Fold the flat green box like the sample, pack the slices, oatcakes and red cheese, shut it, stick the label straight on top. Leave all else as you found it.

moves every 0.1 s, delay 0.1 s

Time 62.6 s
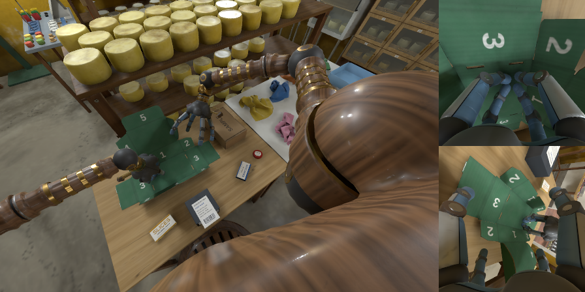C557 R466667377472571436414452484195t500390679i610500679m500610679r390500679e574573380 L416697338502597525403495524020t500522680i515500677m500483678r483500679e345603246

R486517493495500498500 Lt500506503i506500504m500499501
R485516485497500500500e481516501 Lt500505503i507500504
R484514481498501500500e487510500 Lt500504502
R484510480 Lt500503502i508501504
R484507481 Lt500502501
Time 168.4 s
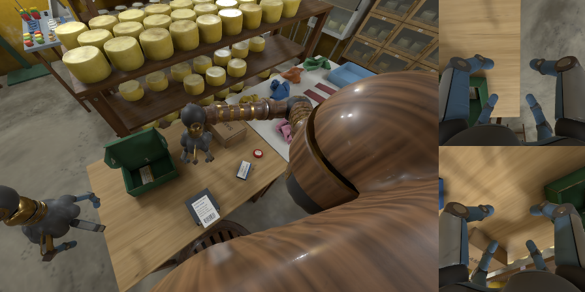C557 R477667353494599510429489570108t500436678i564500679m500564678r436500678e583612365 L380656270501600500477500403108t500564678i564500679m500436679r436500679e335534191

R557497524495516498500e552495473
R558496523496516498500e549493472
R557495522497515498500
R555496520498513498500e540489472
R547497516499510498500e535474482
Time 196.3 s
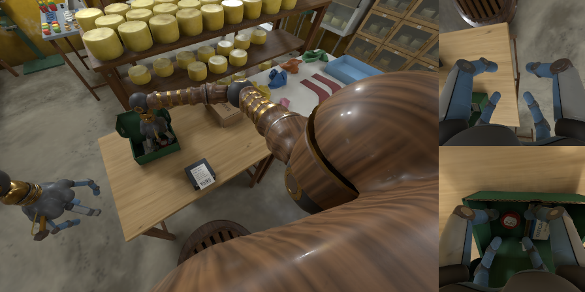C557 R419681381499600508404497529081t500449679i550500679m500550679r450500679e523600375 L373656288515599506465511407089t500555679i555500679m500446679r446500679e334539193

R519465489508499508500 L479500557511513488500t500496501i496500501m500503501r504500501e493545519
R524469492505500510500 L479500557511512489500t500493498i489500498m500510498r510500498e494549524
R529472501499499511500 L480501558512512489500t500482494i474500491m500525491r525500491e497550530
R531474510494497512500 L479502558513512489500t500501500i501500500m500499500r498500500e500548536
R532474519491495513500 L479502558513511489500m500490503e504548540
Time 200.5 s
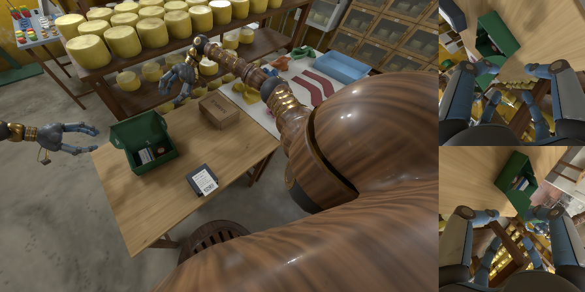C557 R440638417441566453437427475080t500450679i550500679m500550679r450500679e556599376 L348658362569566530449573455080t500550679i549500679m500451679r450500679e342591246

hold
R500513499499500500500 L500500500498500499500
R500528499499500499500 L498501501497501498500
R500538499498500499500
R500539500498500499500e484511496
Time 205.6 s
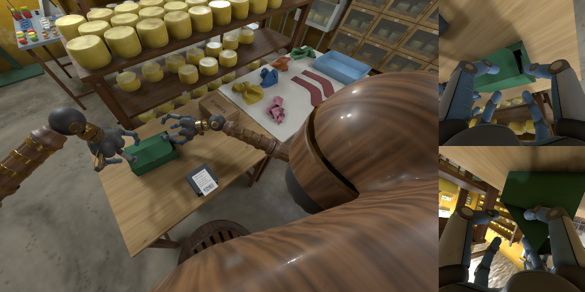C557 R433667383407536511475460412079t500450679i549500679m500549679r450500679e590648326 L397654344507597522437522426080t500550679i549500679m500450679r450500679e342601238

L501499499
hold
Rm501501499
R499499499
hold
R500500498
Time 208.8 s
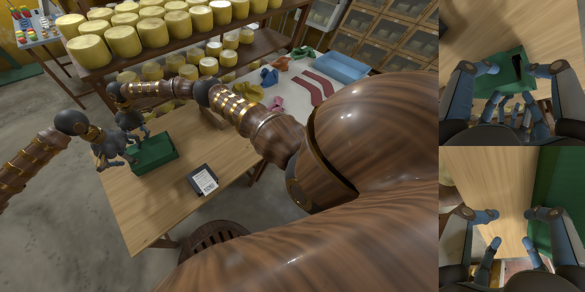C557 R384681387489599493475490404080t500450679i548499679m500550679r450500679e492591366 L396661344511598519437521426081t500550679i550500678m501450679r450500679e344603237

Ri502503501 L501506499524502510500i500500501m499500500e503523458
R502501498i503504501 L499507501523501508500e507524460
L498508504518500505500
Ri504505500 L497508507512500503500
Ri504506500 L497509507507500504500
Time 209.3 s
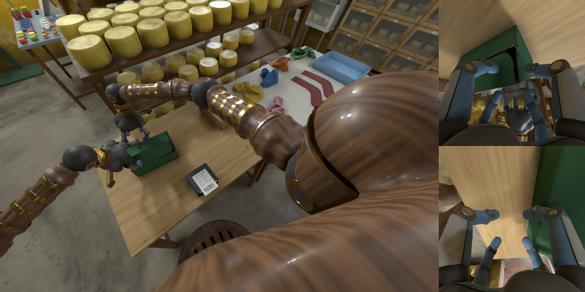C557 R383682387488599493475490404080t500450679i548497679m500550679r450500679e491591365 L395665346498583555430539439080t500550679i551500679m500450679r450500679e346615217

L501509504504500509500
Ri505506501 L506507500501500513500i498500500
L510504496497500515500i497500500
L511503494493500513500
Ri503505501 L509502495493499509500i496499499m504499500
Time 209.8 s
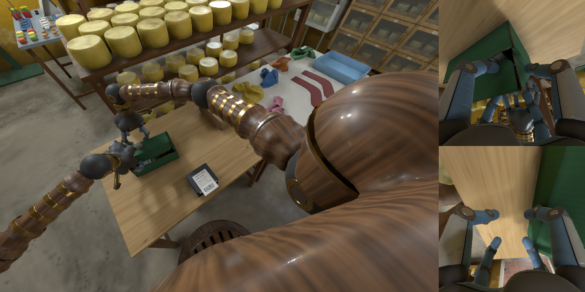C557 R383682387488599493475490404080t500450679i550500679m500550679r450500679e491591365 L396668347485579559424529442080t500550679i552500680m496451679r450500679e348619220

Ri502504500 L507502496495499505500
Li494499498
Ri501502500 Lm507498501
Ri500501500 L502500499i494499498m508498501
Li494499498m509498501
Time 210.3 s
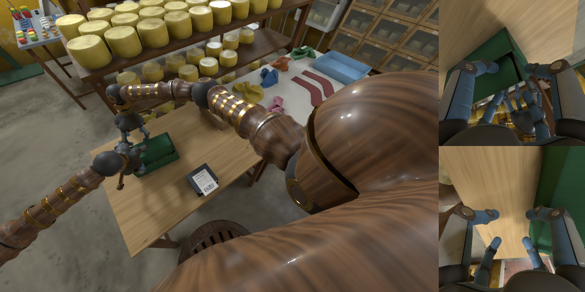C557 R383682386488599493475490404080t500450679i552502679m500550679r450500679e491592365 L398669345478581554422519440079t500550679i552500679m495451678r450500679e348617227

R502500499500500500500t500504500i496499500m500496500r504500500 L502501499497500500500i494499498m510498501
Rt500509500i490498500m500490500r510500500 L504502497489498497500i494499498m510498501
R501496501t500512500i488498500m500488500r512500500 L505504495481496493500i494499498m511499500
R502487508501500501500t500512500i487498500m500488500r513500500 L506506495475494490500
R504478513501500502500t500512500i487499500m500487500r513500500 L506507495472492489500i498500500
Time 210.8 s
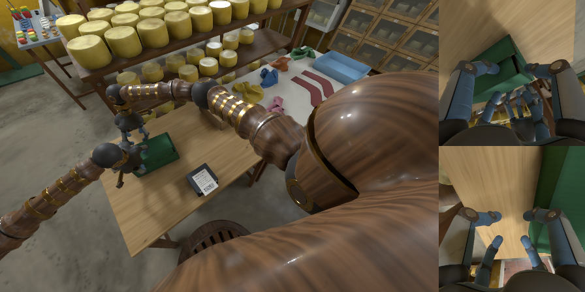C557 R383682386488599493475490404064t500458679i544501679m500542679r458500679e491592365 L399671344481590540426513434082t500550679i548499678m501449679r450500679e349616234

R511474513502499503500t500505500i493500499m500495499r505500499 L506506497473491489500i503501502e511491545
R520474510503498503500t500509496i486500494m500486494r514500494e527488517 L505506499477493491500i504501502
R532475507504498504500t500503500i496500500m500497500r504500500e542490522 L504506499486496495500m502501500
R539476504505498506500t500505498i492500497m500492497r508500497e553493523 L503506499494498498500m501501500
R543477499506497507500t500513494i481500491m500481491r519500491 L501504498498499500500m500501500
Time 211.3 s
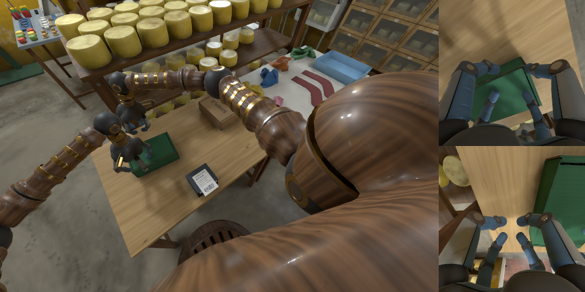C557 R391669392483599498478494403035t500472677i527500676m500526676r474500676e506585373 L401675340495600497436495423081t500550679i549500679m506450679r450500679e354613251

R545479495507496507500t500500502i501500502m500501502r499500502 L501502499m499500500
R545481491508496508500t500503499i495500498m500496498r505500498
R543484483509495509500t500492504i511500506m500512506r488500506 Lm498500500
R541486474509494509500t500496502r493500503e559502502 Lm497500501
R540488466511493511500m500507504e558506497 L499494499m496499501
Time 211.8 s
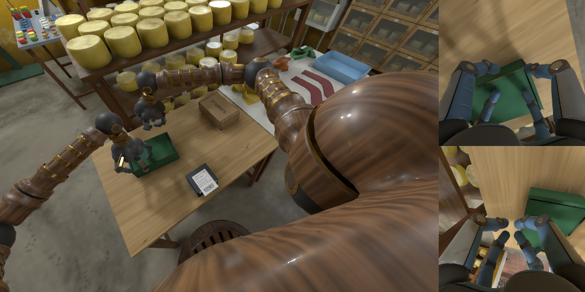C557 R414658389467594512485507401025t500477676i521500675m500521675r480500675e541584382 L401676340496600495437494423080t500550679i549500679m506451678r450500679e354613252

R538489460513491512500e558512492 L498488498500499500500m495499501e496491503
R532491456514491513500e552519488 L496481498501497498500e488480500
R524493455514491514500 L492476497502496496500e486481493
R511496454514491515500 L483475496504493494500e488492482
R500500452514491516500 L474478496505490491500e489501471
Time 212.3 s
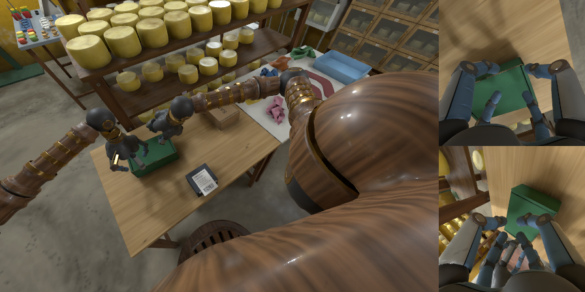C557 R432652368443578527495530405036t500472679i527500678m500528679r473500678e572592376 L399668340499600497439497421080t500550679i549500679m500450679r450500679e349606251

R492504452513492516500 L468481496506489489500
R488507452512493517500 L466484495506488488500
R486510453512494517500 L467486495506488488500
R486509449513495516500 L469488496505488488500
R487506444514496514500 L473490497504489489500
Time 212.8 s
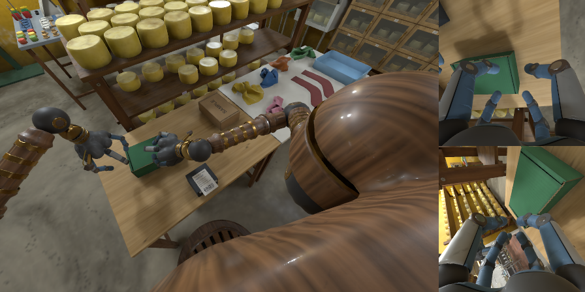C557 R427653343419548534495552415036t500472679i527500678m500528679r473500678e580621361 L383658339518598509459516410080t500550679i549500679m500450679r450500679e345610233

R489502448513497511500e490546462 L480493498502493492500
R491501457511498508500e488534470 L488495498501496495500
R495501470507499505500 L495497499501498498500
R498501482504499503500
R499500491502499502500
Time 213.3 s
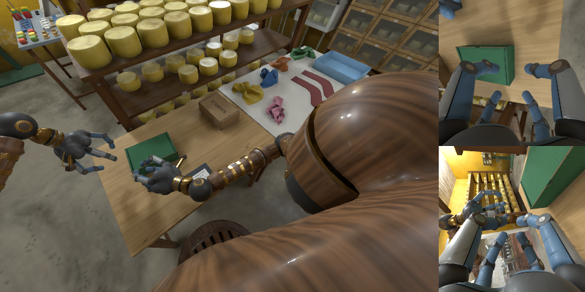C557 R421654319411525538488568427036t500472679i527500678m500528679r473500678e575643343 L374655338530594516474525407080t500550679i549500679m500450679r450500679e345614226

R500500497501500501500
hold
hold
hold
hold
R502499501 L501499500
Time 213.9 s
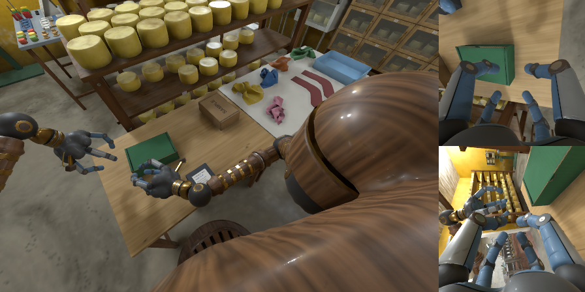C557 R420654316410523538487569429036t500472679i527500678m500528679r473500678e573644342 L374655338530594517473525407080t500550679i549500679m500450679r450500679e345614226

R502500501 L501499501
R502500501
hold
hold
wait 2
L499500499500499500500 B499500499
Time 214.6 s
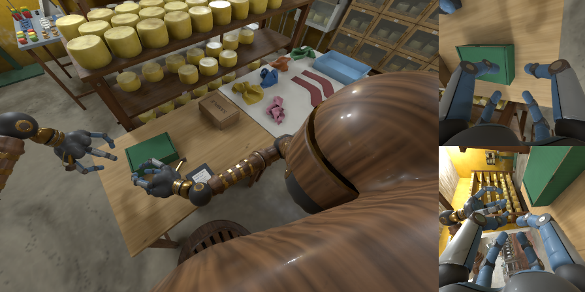C557 R421654317410523538487569429036t500472679i527500678m500528679r473500678e574644342 L374655339530594517473525407080t500550679i549500679m500450679r450500679e345613226

L497500498 B498499497
L495499497500499500500 B497499495
L494498497 B496499495
L492498497500499500500e497495498 B494499494
L490499496500498501500 B494498492
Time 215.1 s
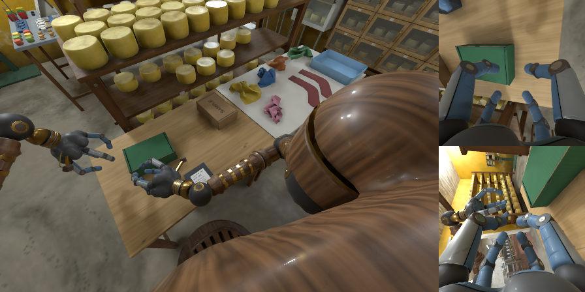C557 R421654317410523538487569429036t500472679i527500678m500528679r473500678e574644342 L371655338530594517475525406080t500550679i549500679m500450679r450500679e345614225

L489499496500498501500 B493498491
L488499496500498500500 B492498490
L486499495500498500500 B491498489
L485499494500497500500 B491497488
L483499494500497500500 B490497487
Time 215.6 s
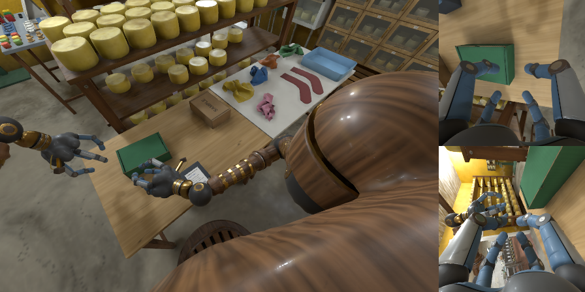C557 R421654317410523538487569429036t500472679i527500678m500528679r473500678e573644343 L363655336529594518479525406080t500550679i549500679m500450679r450500679e344612221

L482499493500497500500 B489497486
L481499492500497501500 B488497485
L480499491500497501500e497495493 B487497484
L479499491500497500500e497494493 B487496483
L478499491500496500500 B487496483
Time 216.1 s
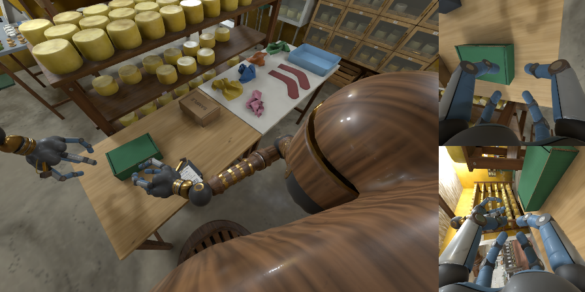C557 R421654317410523538487569429036t500472679i527500678m500528679r473500678e573644343 L351655332528594520484525404080t500550679i549500679m500450679r450500679e343612216

L477499491500496501500 B486496482
L476499489500496501500 B485496481
L476498488500496500500 B485496481
L477498488500496500500 B485496481
L476499487500496501500e497495492 B484496480
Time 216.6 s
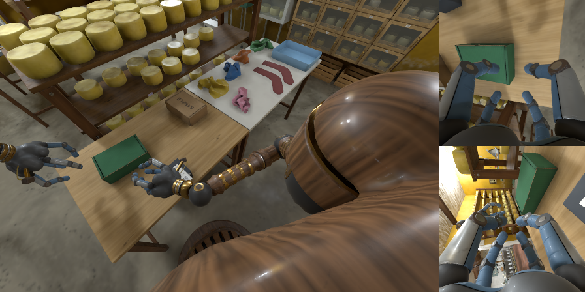C557 R421654317410523538487569429036t500472679i527500678m500528679r473500678e573644343 L337655326527594522492525404080t500550679i549500679m500450679r450500679e342611211

L475499487500496501500e496493492 B484496479
L475499486500496500500 B484496479
L476499485500496500500 B484496479
L476499485500496500500 B484496480
L476498485500496501500 B484495480
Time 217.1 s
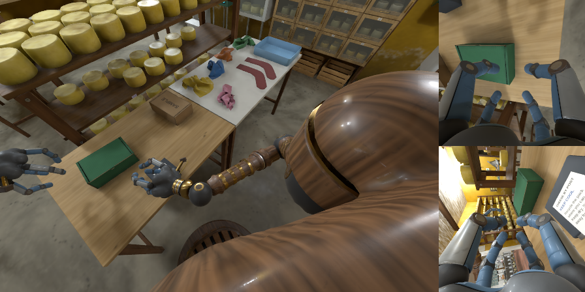C557 R421654317410523538487569429036t500472679i527500678m500528679r473500678e573644344 L323655319525594524499525403080t500550679i549500679m500450679r450500679e341609206

L475499484500496501500 B483495479
L477499484500496500500e497494494 B484496479
L478498484500496500500e497493494 B484496480
L477499484500496501500e498494494 B484496480
L478499484500496501500 B484496480
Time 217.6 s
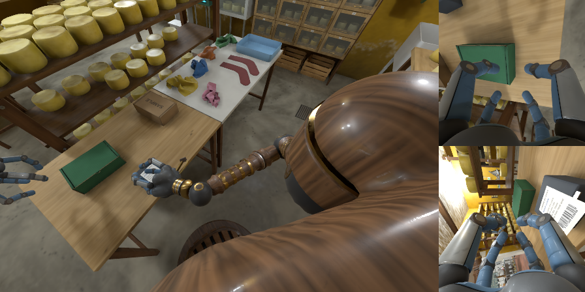C557 R421654317410523538487569429036t500472679i527500678m500528679r473500678e573644344 L309655311523594526506525403080t500550679i549500679m500450679r450500679e340607201

L479498484499496501500 B485496481
L480499484499496500500 B486496482
L481499484500496500500 B486496482
L482499484500496501500 B486496482
L483499484500496501500 B487497483
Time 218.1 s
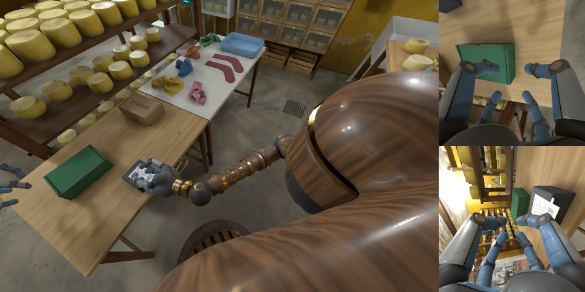C557 R421654317410523538487569429036t500472679i527500678m500528679r473500678e573644343 L297655302521594527514525404080t500550679i549500679m500450679r450500679e340605197

L484498486500497500500e498493496 B488497484
L485499486500497500500 B488497485
L486499487500497501500 B489497486
L487498487500498501500 B490497487
L488498488500498500500 B491497488
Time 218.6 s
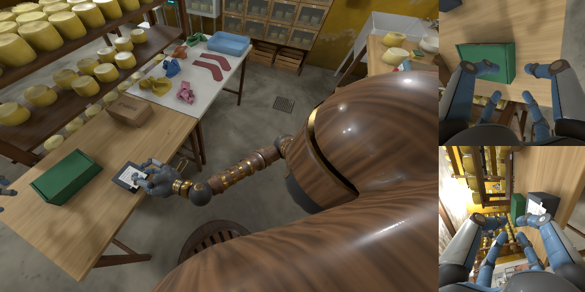C557 R421654317410523538487569429036t500472679i527500678m500528679r473500678e574644343 L286655294519594529519525405080t500550679i549500679m500450679r450500679e340603195

L490498489500498500500 B491498489
L492499490500498501500 B492498490
L493499491500498501500 B493498491
L494499492499498500500 B494498492
L495499494 B495499493
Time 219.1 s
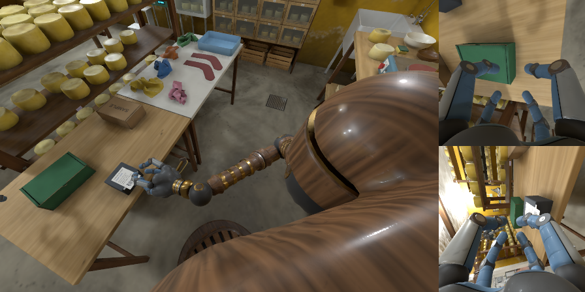C557 R421654317410523538487569429036t500472679i527500678m500528679r473500678e574644343 L281655289518594529523525406080t500550679i549500679m500450679r450500679e340602193

L496499495500499500500 B496499495
L497499496 B497499496
L498498496 B498499497
L500498498
hold
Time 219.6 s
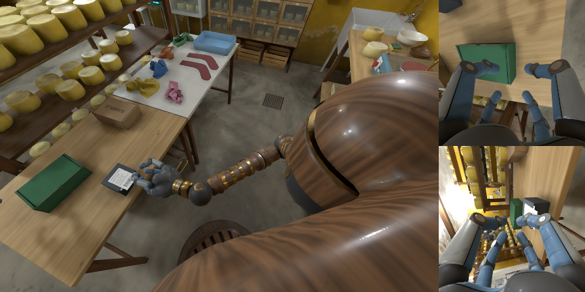C557 R421654317410523538487569429036t500472679i527500678m500528679r473500678e574644343 L279655287518594529524525406080t500550679i549500679m500450679r450500679e340601193

hold
R496511498 L500498512t500496500i495500500m500505500r505500500
R491523496 L498496526500499500500t500491500i490500500m500511500r510500500
R486534495 L497495540500498500500t500489500i488500500m500513500r512500500
R483541495e487516483 L496495548500498500500t500489501i487500500m500513500r513500500
R481542494e485517481 L496495547500498500500t500489501i487500500m500513500r513500500
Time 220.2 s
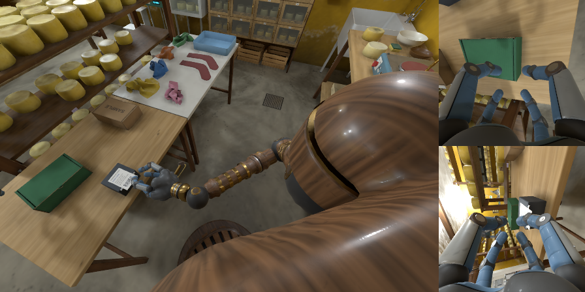C557 R417663316410523538487569429036t500472679i527500678m500528679r473500678e571647340 L277654297518594529525525406064t500542679i541500679m500459679r458500679e338599203

R480539495e483516483 L497494541500498501500t500488500i487500500m500513500r513500500
R481527498e484513487 L498495528t500486499i487500499m500514499r513500499
R482515502 L499496516500499501500t500486499i488500499m500513499r513500499
R482506505 L501498506t500496498i493500497m500507497r507500497
R483501507 Lt500488494i481500490m500519490r519500490
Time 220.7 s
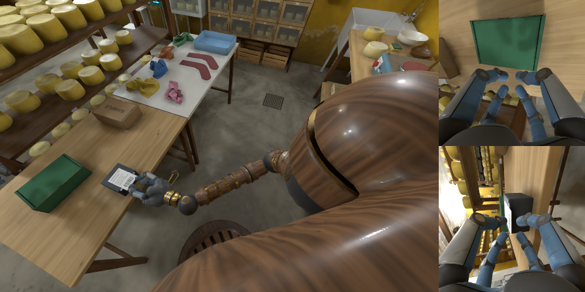C557 R405681315410522538487569429036t500472679i527500678m500528679r473500678e563655331 L275653316517594529528524407025t500522679i523500679m500478679r477500679e336593221

R486499506 Lt500498500i498500500m500502500r502500500
R490499505 Lt500492497i490500495m500510495r510500495
R495499502 Lt500486492i481500488m500520487r519500488
Lt500503502i505500503m500496503r495500503
Lt500503502i503499502m500498502r497499502
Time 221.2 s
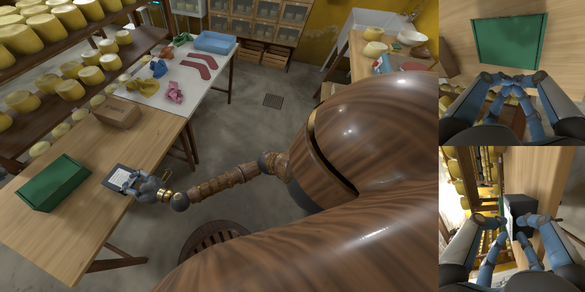C557 R398682318410523538487569429036t500472679i527500678m500528679r473500678e558657330 L276653317517594529528524407003t500513675i510501673m500490674r490501673e337593221

R501499500 Lt500505504i507499505m500493505r493499505
R501499500 L501498500t500499500i499499500m500501499r501499500
Lt500492496i488500494m500512493r511500494
Lt500501500i502500501m500497501r498500501
R502498499 Lt500504502i505500503r495500503
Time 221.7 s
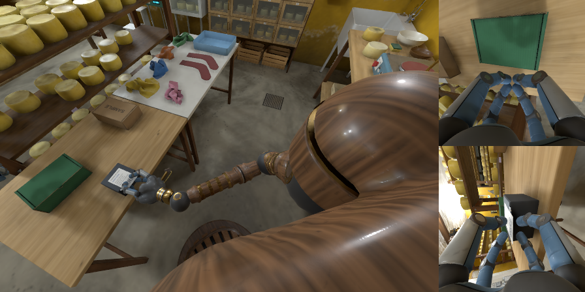C557 R398681318410523538487569429036t500472679i527500678m500528679r473500678e558657330 L275653317517594529528524407004t500513676i511500675m500489675r489500675e337593221

hold
hold
hold
Rt500505500i496500500m500495500r504500500
hold
Rt500505500i496500500m500495500r504500500
